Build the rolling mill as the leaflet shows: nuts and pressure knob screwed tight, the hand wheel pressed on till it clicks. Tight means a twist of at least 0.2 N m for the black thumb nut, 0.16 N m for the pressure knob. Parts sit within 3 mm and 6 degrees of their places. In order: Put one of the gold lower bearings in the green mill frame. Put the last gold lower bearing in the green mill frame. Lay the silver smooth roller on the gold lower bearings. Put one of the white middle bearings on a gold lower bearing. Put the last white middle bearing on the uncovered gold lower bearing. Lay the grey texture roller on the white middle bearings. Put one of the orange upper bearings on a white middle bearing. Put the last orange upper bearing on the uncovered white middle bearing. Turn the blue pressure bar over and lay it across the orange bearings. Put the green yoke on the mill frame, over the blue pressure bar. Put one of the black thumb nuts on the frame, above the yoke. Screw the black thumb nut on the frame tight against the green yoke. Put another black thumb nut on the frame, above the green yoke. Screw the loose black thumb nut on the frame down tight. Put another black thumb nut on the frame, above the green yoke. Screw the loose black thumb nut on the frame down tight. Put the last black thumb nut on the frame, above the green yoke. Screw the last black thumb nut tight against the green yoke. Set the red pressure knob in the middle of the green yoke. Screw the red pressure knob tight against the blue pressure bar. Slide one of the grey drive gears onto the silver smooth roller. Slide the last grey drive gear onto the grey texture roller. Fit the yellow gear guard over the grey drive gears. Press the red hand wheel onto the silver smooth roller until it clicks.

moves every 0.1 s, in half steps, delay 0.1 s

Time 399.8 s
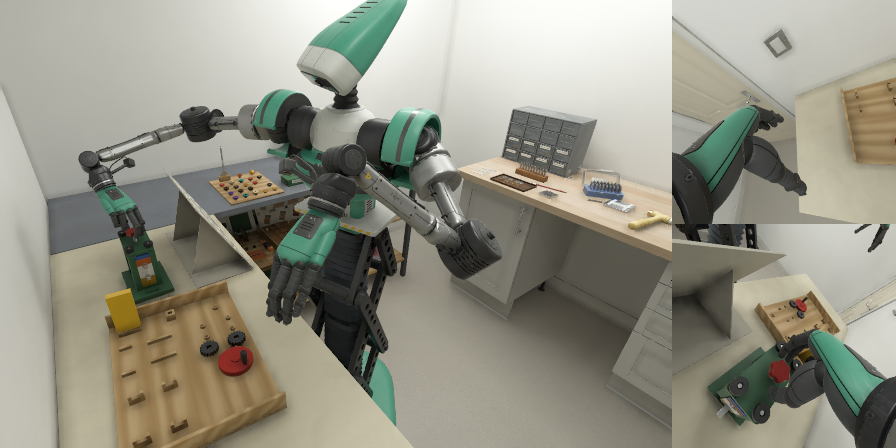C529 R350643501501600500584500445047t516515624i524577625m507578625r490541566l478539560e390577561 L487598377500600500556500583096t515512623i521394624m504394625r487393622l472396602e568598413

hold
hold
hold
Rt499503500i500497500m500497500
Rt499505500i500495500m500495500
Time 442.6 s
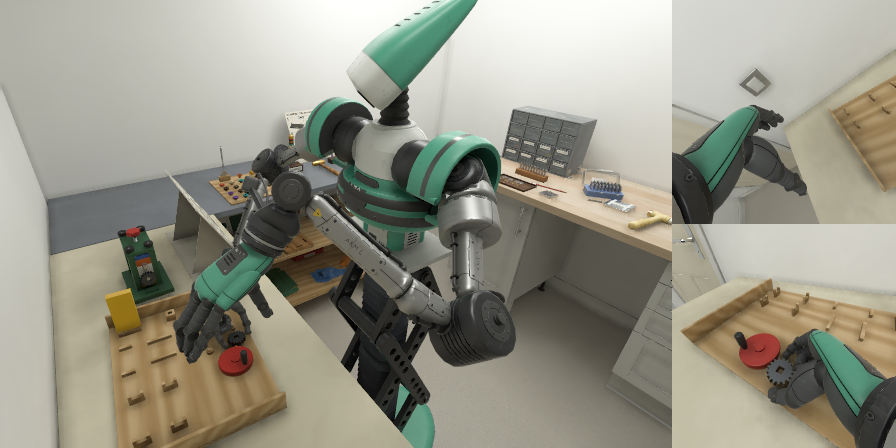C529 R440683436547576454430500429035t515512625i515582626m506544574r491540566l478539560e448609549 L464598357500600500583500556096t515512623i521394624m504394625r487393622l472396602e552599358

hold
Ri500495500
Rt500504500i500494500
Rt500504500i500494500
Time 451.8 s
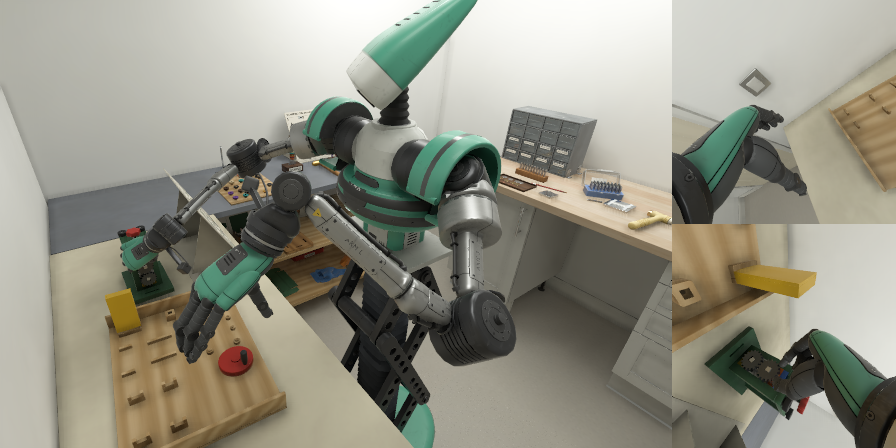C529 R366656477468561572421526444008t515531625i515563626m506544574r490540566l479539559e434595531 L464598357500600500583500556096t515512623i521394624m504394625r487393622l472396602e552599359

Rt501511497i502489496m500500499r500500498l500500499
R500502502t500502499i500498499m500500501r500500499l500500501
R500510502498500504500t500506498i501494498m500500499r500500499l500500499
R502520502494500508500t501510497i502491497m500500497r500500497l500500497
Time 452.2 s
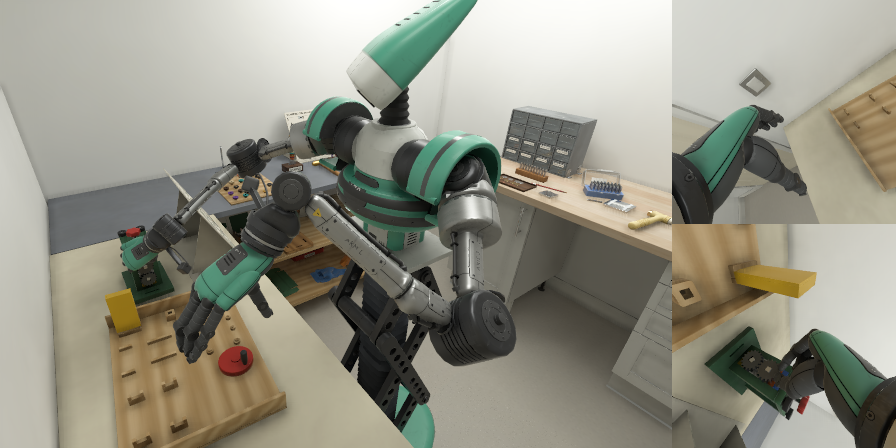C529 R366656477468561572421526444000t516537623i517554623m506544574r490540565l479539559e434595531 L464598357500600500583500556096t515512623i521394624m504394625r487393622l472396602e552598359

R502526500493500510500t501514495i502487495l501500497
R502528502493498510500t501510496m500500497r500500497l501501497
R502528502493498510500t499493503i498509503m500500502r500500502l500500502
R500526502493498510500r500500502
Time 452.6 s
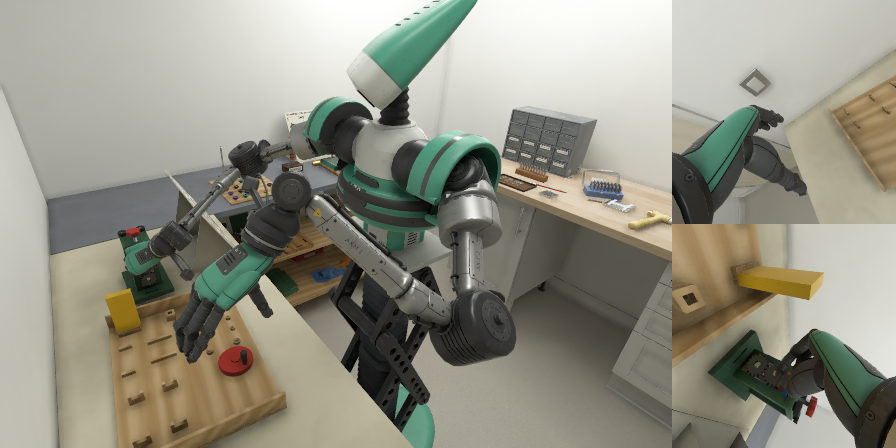C529 R367661478465563570420519443000t515541622i517551623m506544571r490540562l479540556e435597532 L464598357500600500583500556096t515512623i521394624m504394625r487393622l472396602e552599359

R500528502493498510500t500494502l500500503
R502528500493498510500m500500502r500500502l500500502
R502528500493500510500
R502526500493500510500
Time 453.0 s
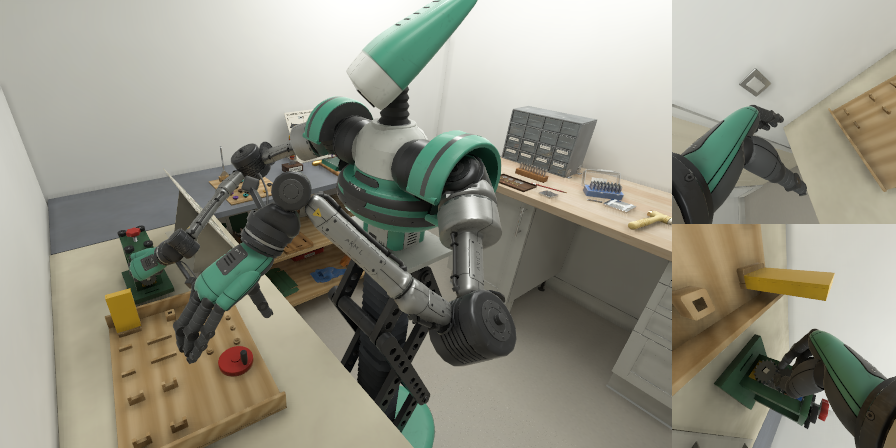C529 R367667478460563566420510441003t515534624i516559626m506544574r490540565l479539559e436600533 L464598357500600500583500556096t515512623i521394624m504394625r487393622l472396602e552598359

R502526502493498510500
R500524504493498510500
R495518510
R493510512498500502500
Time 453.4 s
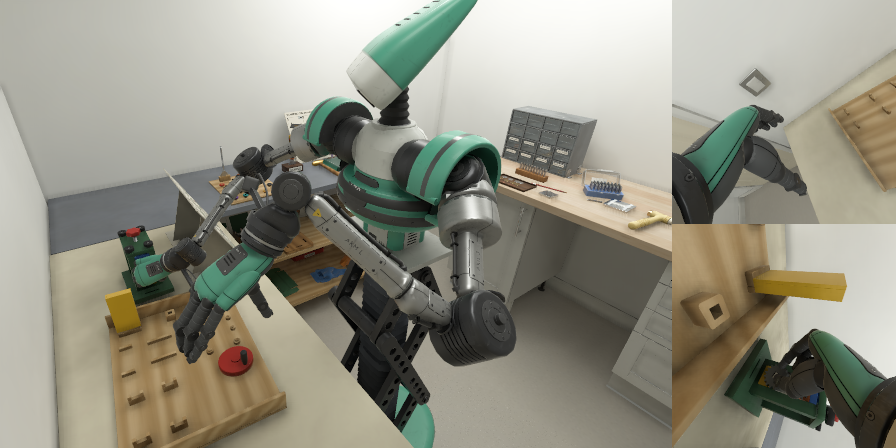C529 R366673478455564563420502440003t515534624i516560626m506544574r490540566l478539560e438603533 L464598357500600500583500556096t515512623i521394624m504394625r487393622l472396602e552598359

R491504511
R491502511
R493500512
R493498510
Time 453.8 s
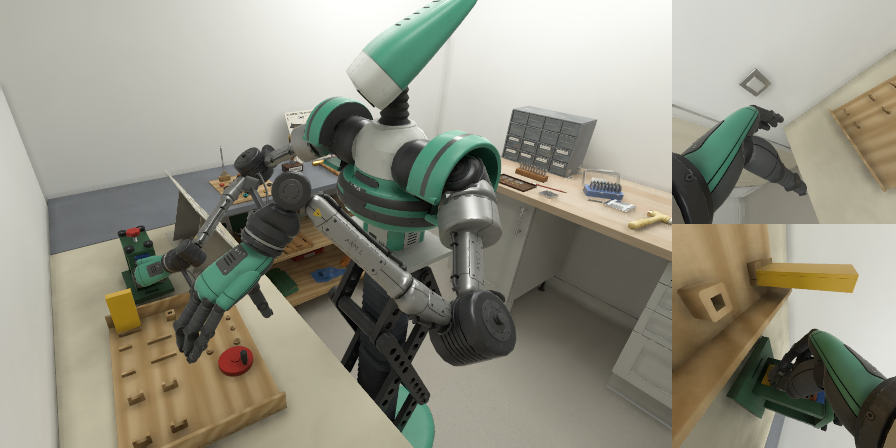C529 R365675480455564562420501440003t515534624i516560626m506544574r490540566l478539560e438603534 L464598357500600500583500556096t515512623i521394624m504394625r487393622l472396602e552598359

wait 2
Rt498500500
hold
Rt498497500i500503499
R502498500t497490500i499510499
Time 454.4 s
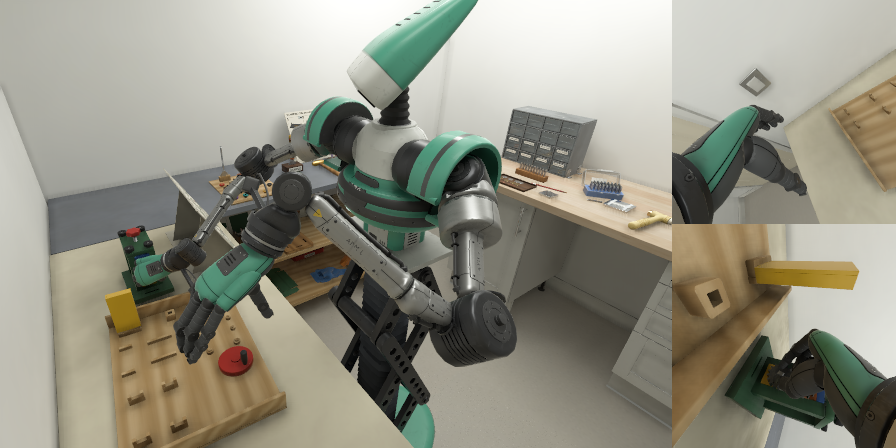C529 R365674480454564562420501440003t516534624i516559626m506544574r490540566l478539560e438603535 L464598357500600500583500556096t515512623i521394624m504394625r487393622l472396602e553598358

R506494492t497483500i499517499
R511478487t497476499i499519500
R511462485t500484500
R511450485t501493500i500506501e492478508
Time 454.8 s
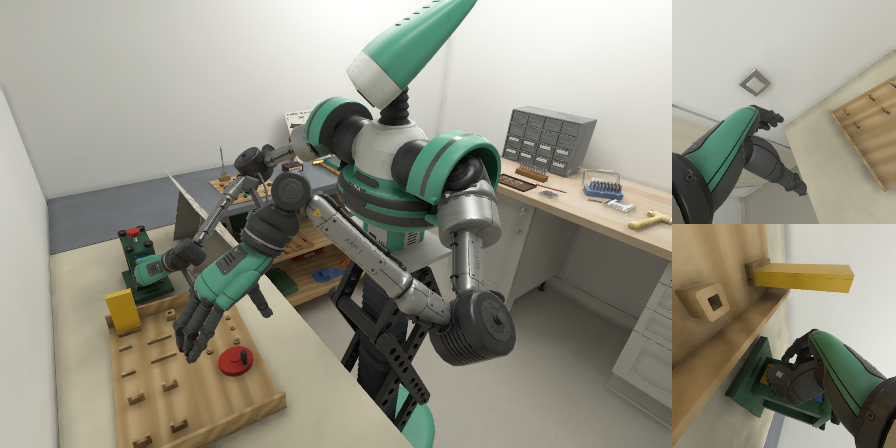C529 R366673479455564562420501440027t513518624i515575625m506544574r490540566l478539560e438603535 L464598357500600500583500556096t515512623i521394624m504394625r487393622l472396602e552599359

R509448487t502500501
R506466492t501502500
R502488498
hold
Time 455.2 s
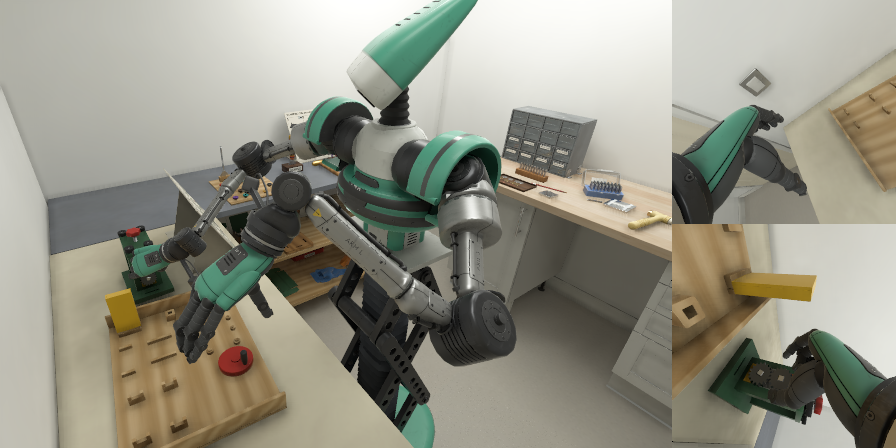C529 R367663477454564562420500440037t515511625i515582626m506544574r490540566l478539560e437599536 L464598357500600500583500556096t515512623i521394624m504394625r487393622l472396602e552598359

hold
R500498500
hold
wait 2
Rt500499500i501501500
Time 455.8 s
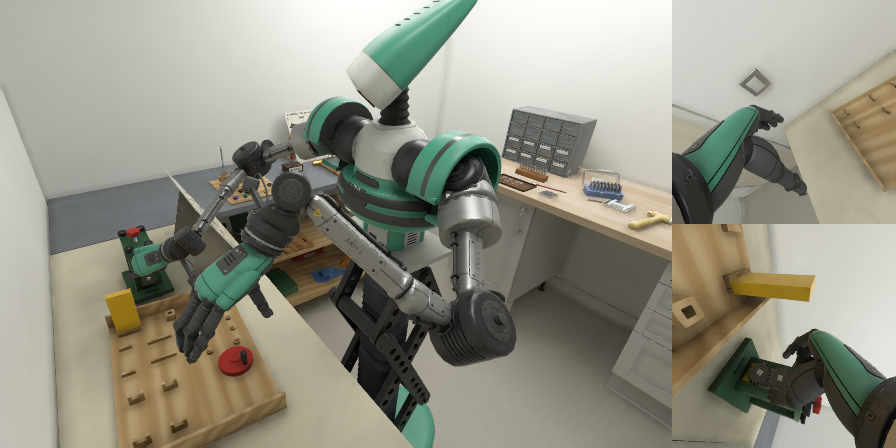C529 R367663477454564562420501440036t515512624i515582626m506544574r490540566l478539560e437599536 L464598357500600500583500556096t515512623i521394624m504394625r487393622l472396602e552599358

Rt500494501i502507501m499500511
Rt500486501i505513501m498512533
Rt500480499i506520499m499541546
Rt500482498i506514499m501554537
Ri504510498m502548516
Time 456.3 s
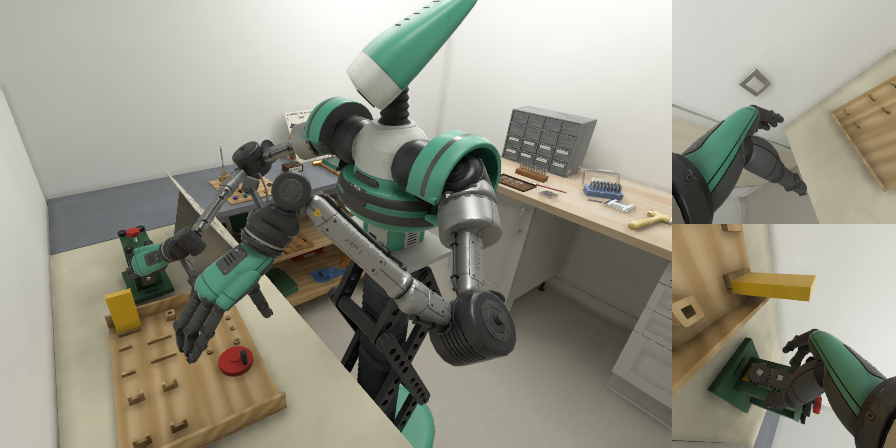C529 R367663477454564562420501440063t515499625i519596627m505557609r490540566l478539560e437599536 L464598357500600500583500556096t515512623i521394624m504394625r487393622l472396602e552599358

Rm501526502
Rm500511499
hold
hold
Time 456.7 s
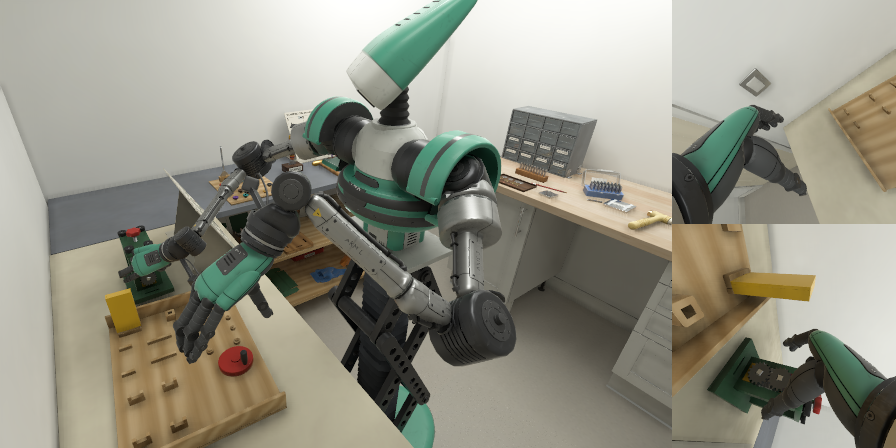C529 R367663477454564562420501440096t515488623i523605625m506605625r490540566l478539560e437599536 L464598357500600500583500556096t515512623i521394624m504394625r487393622l472396602e552599358

R500458498502502502500t500508502i500496501m500496500
R500418494t500514502i500490501m500490500
R501412476502504502500t500514501i500489500m500488500
R505436456504504502500t500504500m500489500
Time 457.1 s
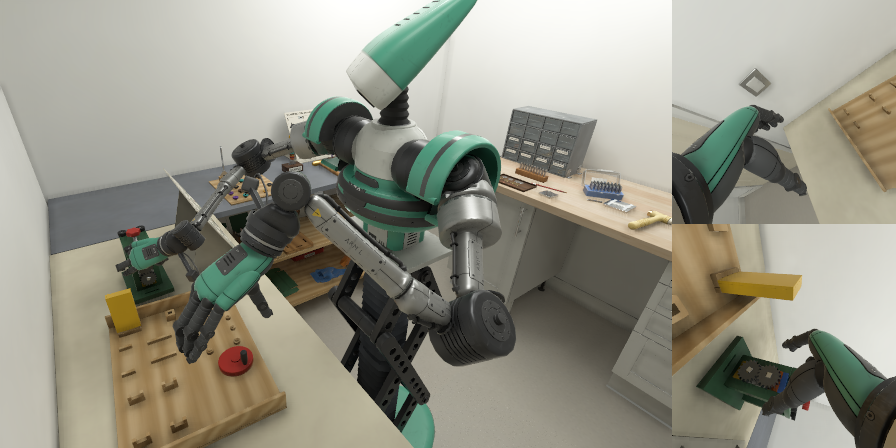C529 R367655476454563563419500441090t515495625i523599626m506601625r490540566l478539560e436597537 L464598357500600500583500556096t515512623i521394624m504394625r487393622l472396602e552599358

R505462426504504502500t500502499i501500499m500495500
R506484402504504502500i501501500m500499500e486508405
R507496390504504502500t500508500i500497500m500498500r500500499l501500499
R507498390504504502500t500501500i500498500r500500501l501500500
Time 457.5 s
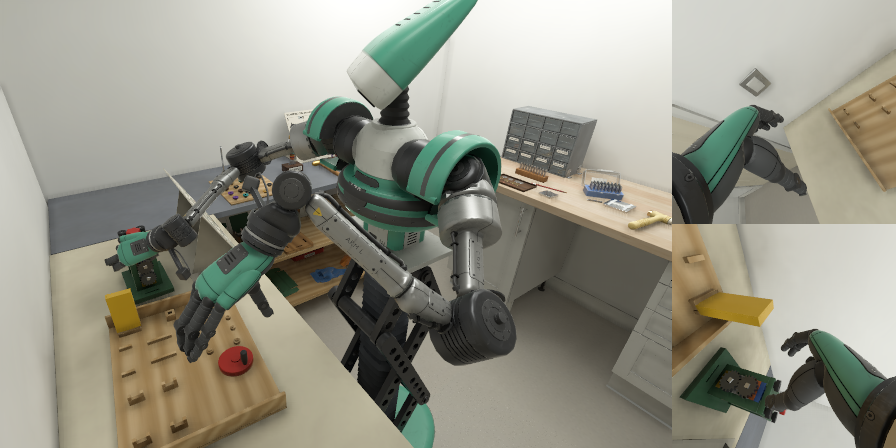C529 R368646463455561565418500443076t515502624i524593625m506592625r490540566l478539560e433597525 L464598357500600500583500556096t515512623i521394624m504394625r487393622l472396602e552599358

R508504394502504502500i500498500m500499500r500500501
R510512400502504504500
R507532422502502504500t500499500
R505556446504502502500
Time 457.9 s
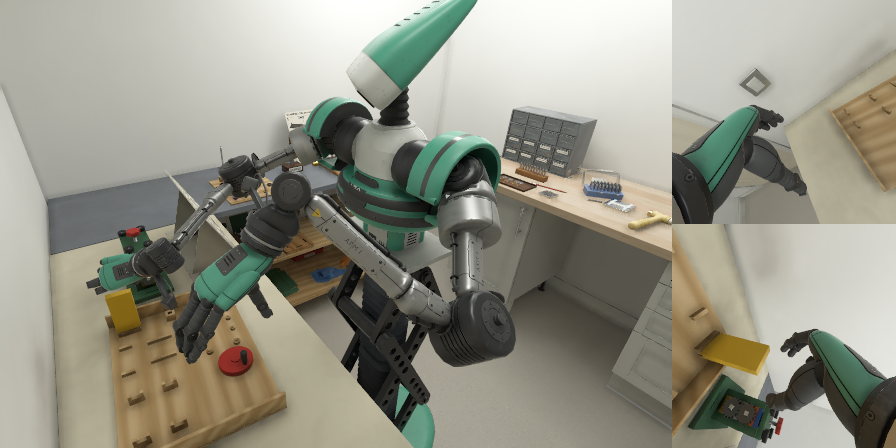C529 R370647440457559569416500446072t515504624i524590625m506590625r490540566l479539560e436599500 L464598357500600500583500556096t515512623i521394624m504394625r487393622l472396602e552599358

R502582474504502502500
R500592492502502502500
R500564502
R500526502
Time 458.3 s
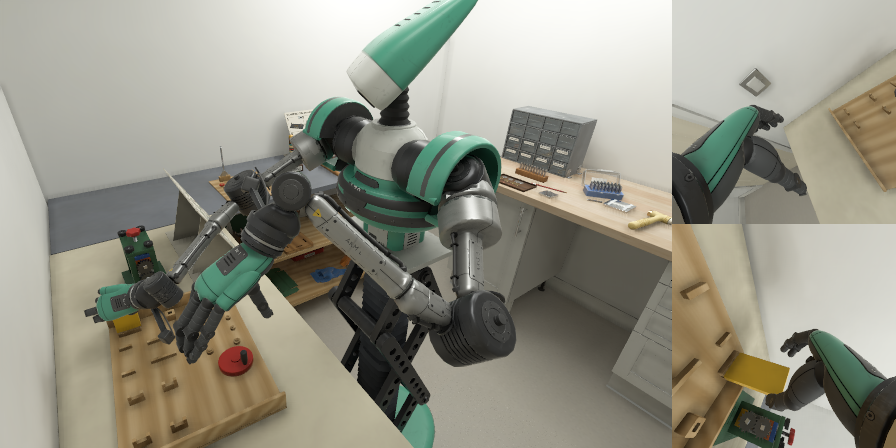C529 R370661433458556571414501449072t515503624i524590625m506591625r490540566l479539560e444604485 L464598357500600500583500556096t515512623i521394624m504394625r487393622l472396602e552599358

hold
R500504502
hold
hold
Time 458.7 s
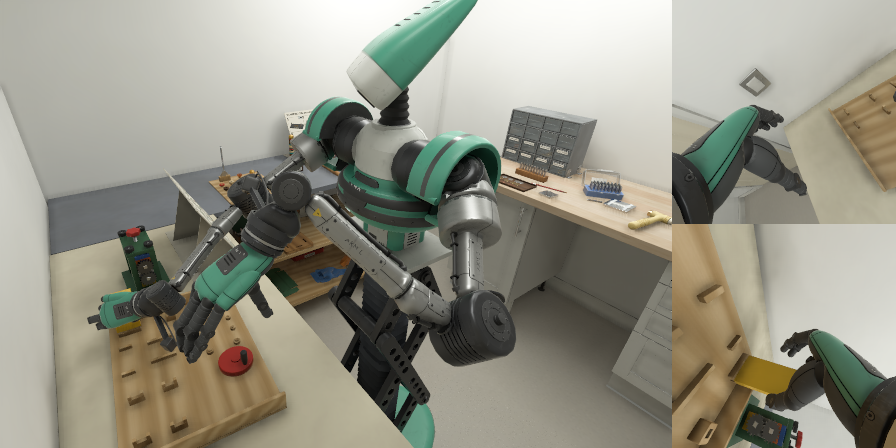C529 R370664433457556571414500448072t515503624i524590625m506591625r490540566l479539560e446605483 L464598357500600500583500556096t515512623i521394624m504394625r487393622l472396602e552599358

R493510514
R486520527498498500500
R482526535
R480524537
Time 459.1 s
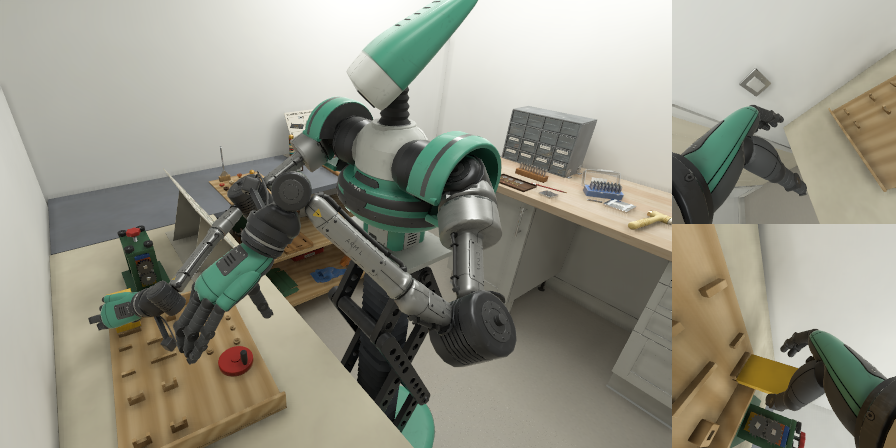C529 R369667435457556570415500448072t515503624i524590625m506591625r490540566l479539560e445606486 L464598357500600500583500556096t515512623i521394624m504394625r487393622l472396602e552599358

R482522531
R487518523
R493508512
R498502504
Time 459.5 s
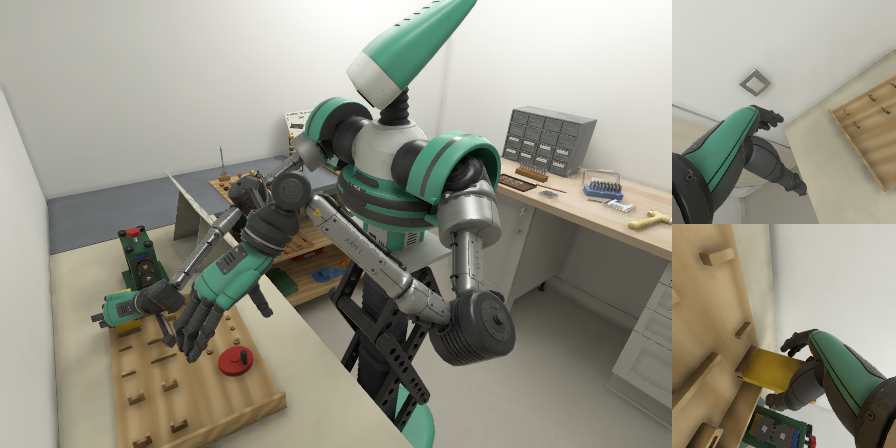C529 R365672442457557570415500448072t515503624i524590625m506591625r490540566l479539560e444607489 L464598357500600500583500556096t515512623i521394624m504394625r487393622l472396602e552599358

hold
hold
Rt500503500i500498500m500497500
Rt500505500i500495500m500495500
Rt500505500
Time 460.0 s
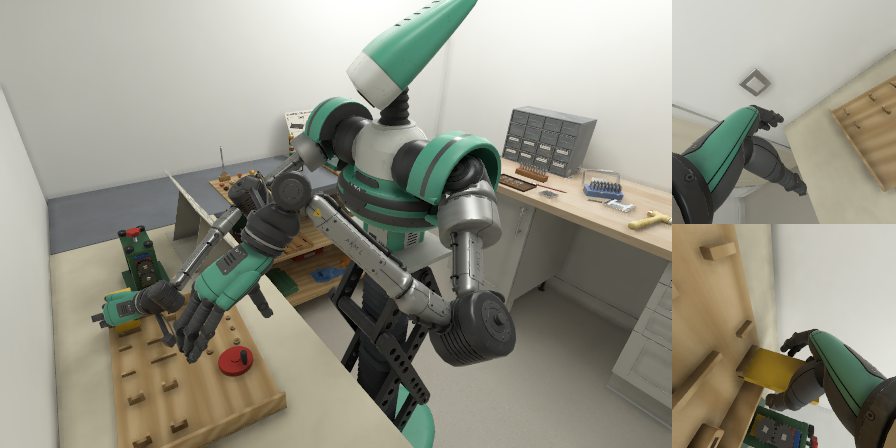C529 R365672442457557570415500447071t515504624i524590625m506590625r490540566l479539560e444608489 L464598357500600500583500556096t515512623i521394624m504394625r487393622l472396602e552599358

Rt500505500i500495500m500495500
Rt500505500i500495500m500495500
Rt500505500i500495500m500495500
Rt500504500i500495500m500495500
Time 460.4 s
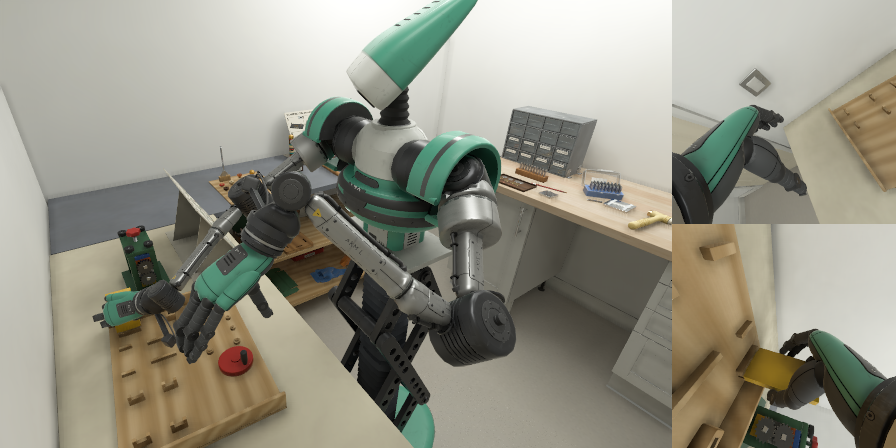C529 R365672442457557570415500447058t515510624i524583625m506583625r490540566l479539560e444608489 L464598357500600500583500556096t515512623i521394624m504394625r487393622l472396602e552599358

Rt500501500i500499500m501500500
Rt501517498i499493499m500493498r500500498l500500499
Rt502533493i499485498m500485496r500500497l500500497
Rt504544487i498478496m499479494
Rr500500497l501500497
